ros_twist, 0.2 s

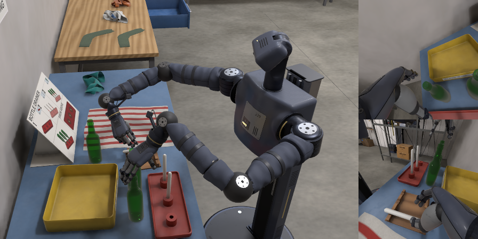R 487 -366 90, -48 15 -87, 31 95 0, 34, tips 15 22 125, 24 71 125, 6 71 125, -10 40 66, -21 39 59. L 611 -3 253, 0 0 -100, -100 0 0, 96, tips 15 12 123, 21 -106 124, 4 -106 125, -13 -107 122, -28 -104 102. Base. Camera 950 889 1163, -40 -71 -58, -88 47 2

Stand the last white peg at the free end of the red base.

right_twist: {linear: {x: -0.002, y: -0.004, z: -0.076}, angular: {x: 0.00, y: 0.01, z: 0.10}}
right_gripper: {position: 0.034}
right_thumb: {thumb_x: 0.000, thumb_y: 0.000, thumb_z: 0.000}
right_index: {index_x: 0.000, index_y: 0.000, index_z: 0.000}
right_middle: {middle_x: 0.000, middle_y: 0.000, middle_z: 0.000}
right_ring: {ring_x: 0.000, ring_y: 0.000, ring_z: 0.000}
right_little: {little_x: 0.000, little_y: 0.000, little_z: 0.000}
left_twist: {linear: {x: 0.000, y: 0.000, z: 0.000}, angular: {x: 0.00, y: 0.00, z: 0.00}}
left_gripper: {position: 0.096}
left_thumb: {thumb_x: 0.000, thumb_y: 0.000, thumb_z: 0.000}
left_index: {index_x: 0.000, index_y: 0.000, index_z: 0.000}
left_middle: {middle_x: 0.000, middle_y: 0.000, middle_z: 0.000}
left_ring: {ring_x: 0.000, ring_y: 0.000, ring_z: 0.000}
left_little: {little_x: 0.000, little_y: 0.000, little_z: 0.000}
cmd_vel: {linear: {x: 0.000, y: 0.000}, angular: {z: 0.00}}
